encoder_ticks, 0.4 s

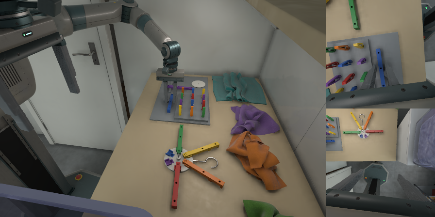R joints 124 25 -96 124 -60 81 -85, 412 -53 358, 0 0 -100, 0 -100 0, 128. L joints 91 70 -113 104 88 -66 -46, 529 460 42, 1 -8 -100, -99 -17 0, 31. Torso joints 767. Base. Camera 753 -278 592, -27 74 -62, 95 32 -3
3455,2333,960,3454,1371,2972,1078,128,3088,2843,767,3234,3052,1297,1521,31,767,0,0,2048

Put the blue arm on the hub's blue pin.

3455,2333,960,3455,1371,2972,1078,128,3071,2838,765,3227,3044,1314,1523,31,767,0,0,2048
